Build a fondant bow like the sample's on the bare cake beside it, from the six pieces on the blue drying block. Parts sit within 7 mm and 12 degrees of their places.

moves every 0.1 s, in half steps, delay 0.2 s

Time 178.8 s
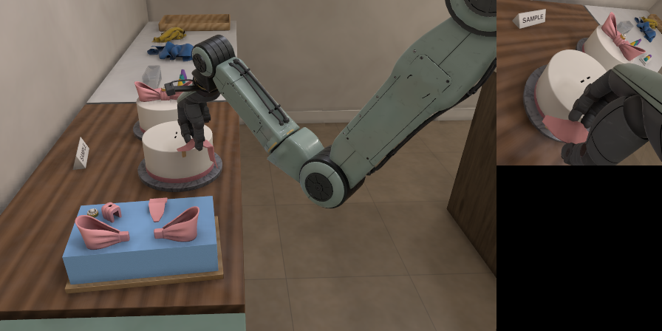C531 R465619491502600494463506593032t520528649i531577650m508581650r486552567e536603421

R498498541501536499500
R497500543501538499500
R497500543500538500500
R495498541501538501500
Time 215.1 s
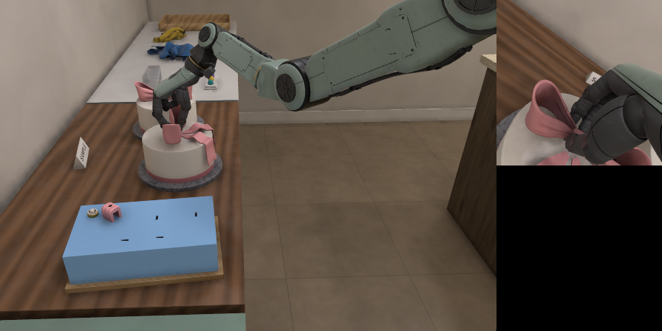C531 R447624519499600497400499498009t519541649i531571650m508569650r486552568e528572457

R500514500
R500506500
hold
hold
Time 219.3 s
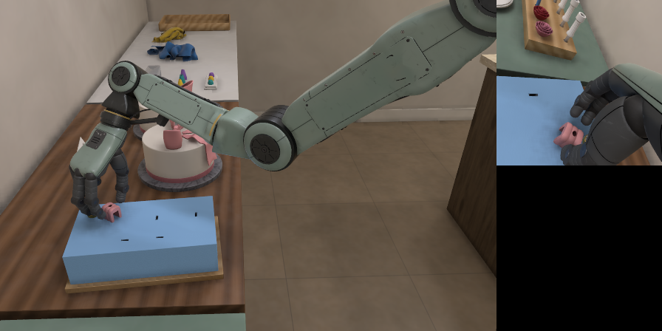C531 R424631435500600500443500418041t520526649i531586650m508586650r487548580e512586423

R500502500
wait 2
Rt500504500i499496500m500496500
Rt500506500i499494500m500494500
Rt500506500
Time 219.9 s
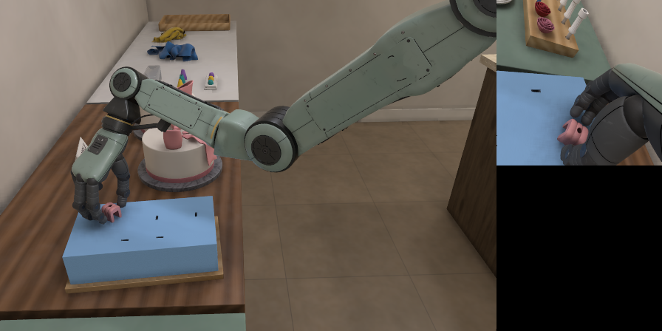C531 R424633435500600500443500418041t520526649i531586650m508586650r487548580e513586423

Rt500505500i500495500m500494500
Rt500505500i500495500m500494500
Rt499500500i500494500m500498500
Rt500503499i500499499m500499499
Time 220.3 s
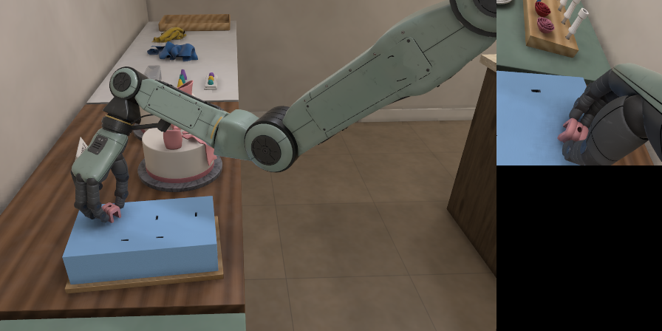C531 R424633435500600500443500418028t520533649i530580650m508580650r487548580e513586423

Rt500508498i500498499m500497498r500500498
Rt501512497i500497499m500495498r500500496
hold
R500492503500502500500t501511497i499495498m499494498r500500496
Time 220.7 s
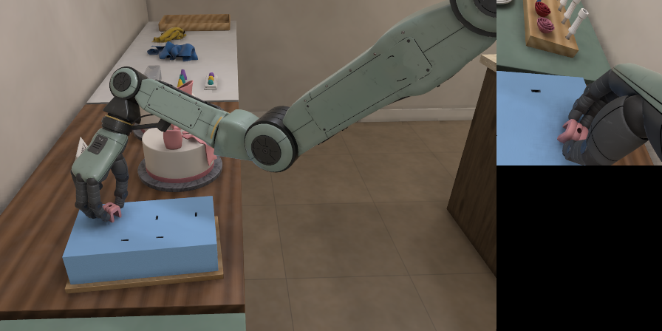C531 R424633435500600500443500418026t520533649i531578650m508578650r487548578e513586423

R503478508r500500497
R507464528500508500500i499495499r500500497
R512456556500518500500r500501497
R520452580500524500500
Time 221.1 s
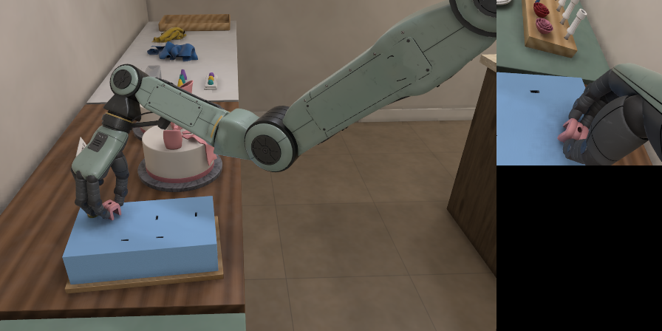C531 R424631436500600500442500418025t520534648i531578650m508578650r487548574e513586423

R524454591499526499500t501510498r500501497
R524458596499528499500
R524460599500530500500r500501497
R524462599501530499500
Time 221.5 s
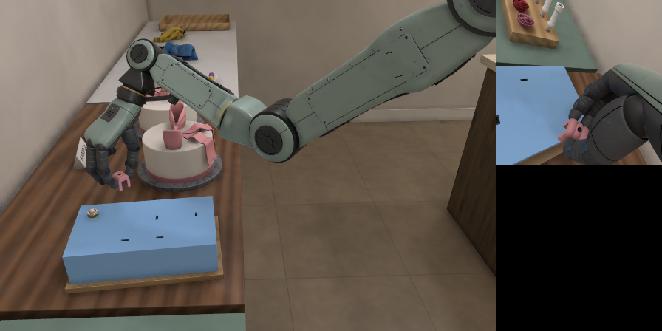C531 R428621452500600500429500429025t520534648i531578650m508578650r487550571e515584430

R526466600501530499500
R526470600501530501500r500501499
R526474600501530501500
R526478603501532499500
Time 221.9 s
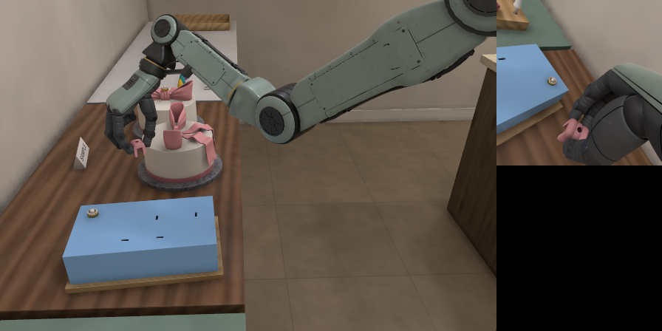C531 R434612475500600499415500448025t520534649i531578650m508578650r487551568e518580441

R526484603501532499500
R526492603501532501500
R525502605501532501500
R523520598503530500500
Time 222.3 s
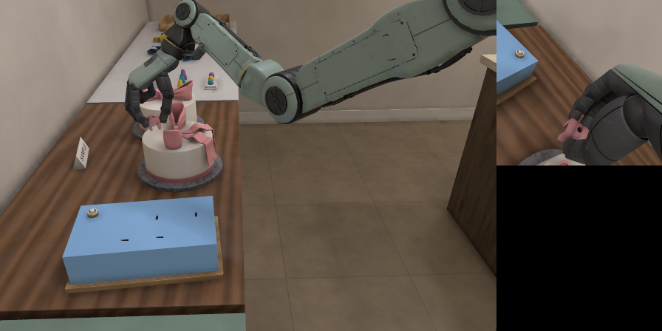C531 R441607501500600499404500473025t520534649i531578650m508578650r487551567e523573453

R522544584503524500500
R516556560501518501500
R506552529501510501500
R501538508
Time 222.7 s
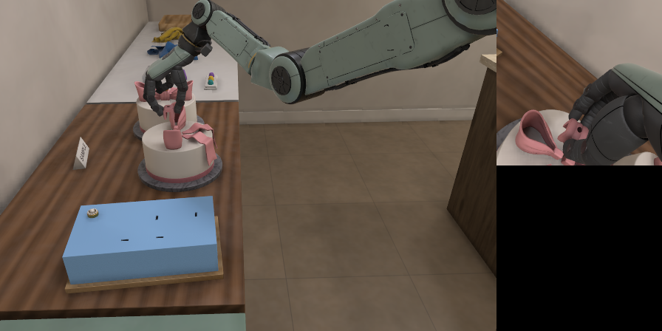C531 R446612519500600499400500492025t520534649i531578650m508578650r487551567e526568459

R499518499
R499504499503500500500
hold
hold
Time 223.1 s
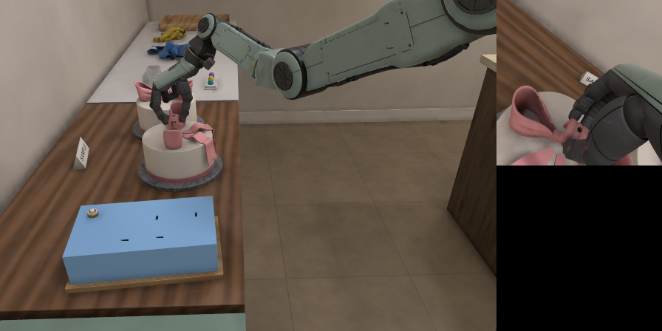C531 R447620523500600499400500496025t520534649i531578650m508578650r487551567e526567460

R501504499500498503500
R503510500500496506500
R503512500
R501512499
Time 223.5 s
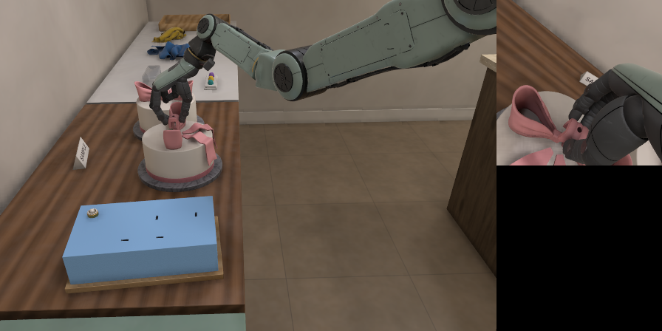C531 R447620523499600500400499496025t520534649i531578650m508578650r487551567e527568459

R500514500499500501500
R500516500
R500514500
R500512500
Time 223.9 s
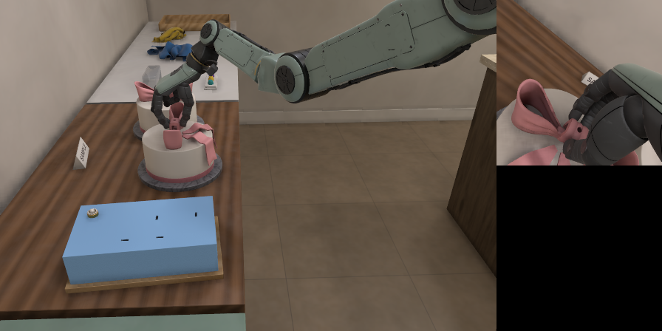C531 R447624524497600500400497495025t520534649i531578650m508578650r487551567e528568460

R500508500
R500506500
hold
hold
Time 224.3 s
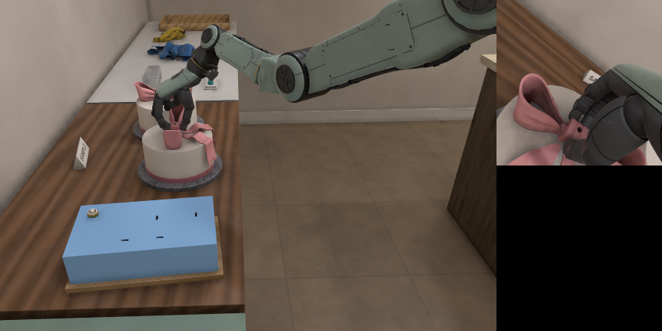C531 R447626524497600500400497495025t520534649i531578650m508578650r487551567e528568460

hold
R500502500t500505499i500497499m500498499
Rt501500500i500499500m500499500
Rt500499500i500501500m500501500
Ri500501500
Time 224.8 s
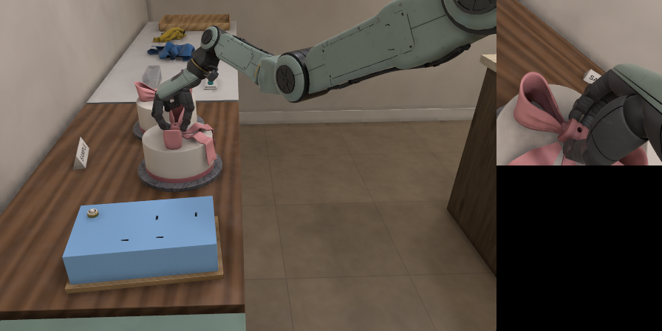C531 R447627524497600500400497495025t520534649i531578650m508578650r487551567e528568460

R500498500t500499500i500501500m500501500
R500494500i500502500m500501500
R500484500t500495500i500505500m500505500r500500501
R501476499i500505500m500505500r500498506
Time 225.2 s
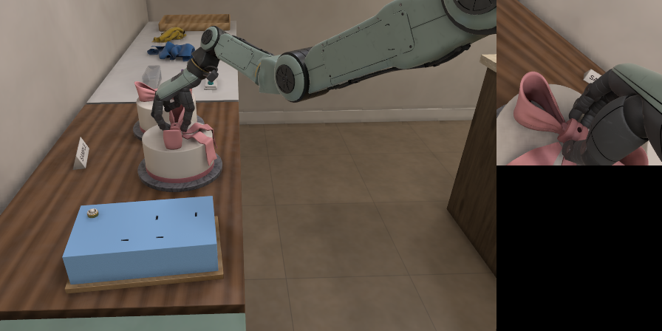C531 R447627524497600500400497495029t520532649i531580650m508579650r487551567e528568460

R500470500m500504500r500497508
R500468500r500497508
R500468500r500499506
R499476499r500500504
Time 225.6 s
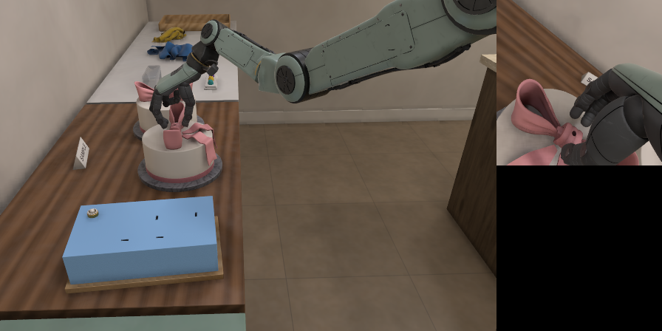C531 R447622524497600500400497495038t520527649i531585650m508584650r487549573e528568460

R499486499
hold
Rr500500501
hold
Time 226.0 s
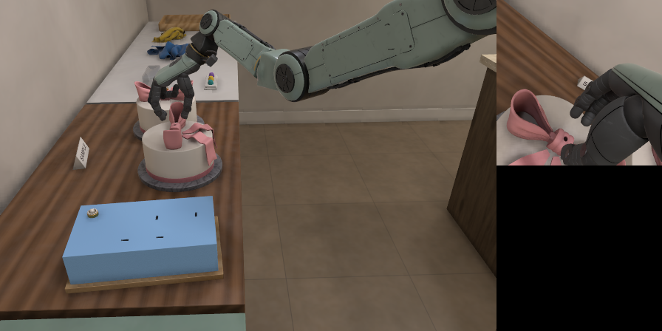C531 R447617523497600500400497495039t520527649i531585650m508585650r487548579e527568460

hold
Rt499496501i499506501m500495497
Rt499484502i496519502m499480484
Rt500472501i495531501m499472465
Rt501469498i493527498m500476450
Rt501476497i493519496
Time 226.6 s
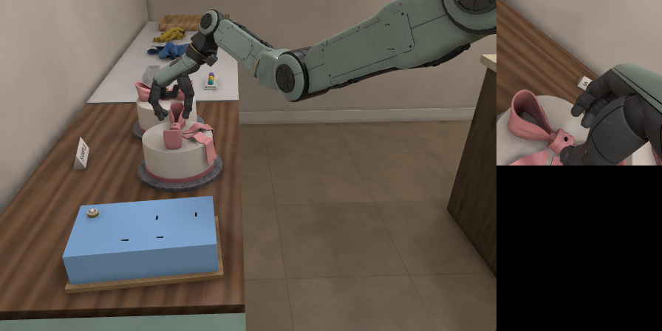C531 R447617523497600500400497495045t519521650i529594652m508576644r487548580e527568460

Rt500487497i495508497m501497482
Rm500500493
Rm500501495
hold
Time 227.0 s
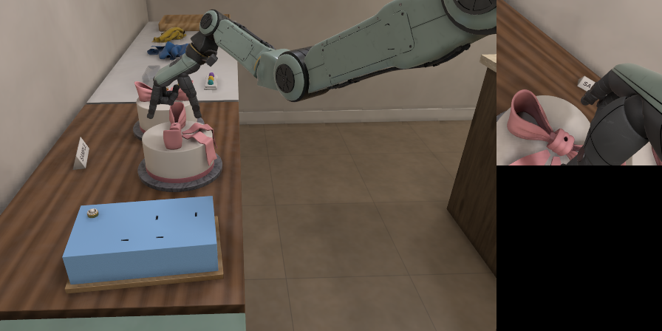C531 R447617523497600500400497495079t520488648i521622650m508552594r487548580e527568460

hold
R498484493t500509502i499496501
R493468481t500512502i499493501
R482466454500498500500t500513501i500491500
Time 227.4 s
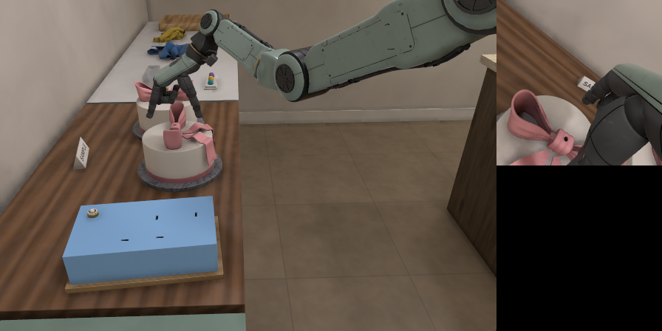C531 R447617523497600500400497495082t520487647i520622649m508553589r487548580e527568460

R470476428t500511500i500494499
R465488413500498500500t500509499i500496498
R463498406t500509499i500495499
R462506405500498500500t500509495i500492500
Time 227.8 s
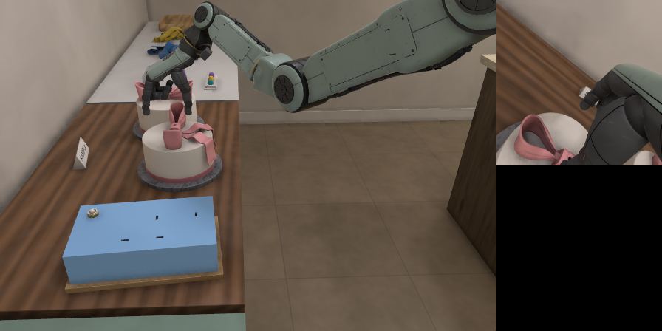C531 R443610514497600500400497494060t520502649i520610651m508553589r487548580e526573454

R462510405t501510488i500491495
R462516405497496500500t501510483i500490489
R463518406t501506488i501491485
R462522407499498501500t501506492i502492486
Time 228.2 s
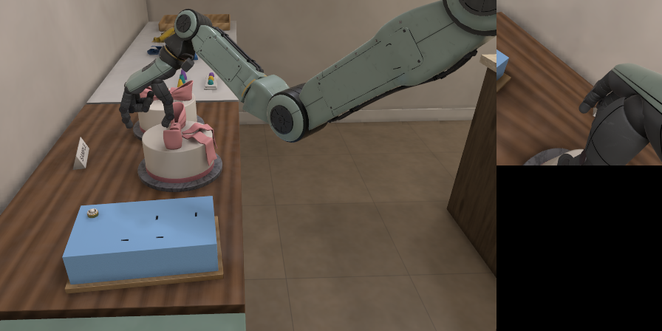C531 R434611493497600501400497493042t520516643i520601649m508553589r487548580e523583442

R462524407t501507497i502491492
R463526409500498500500t501505498i501496497
R463528409500496500500t500501499i500497499
R465534410i500496500
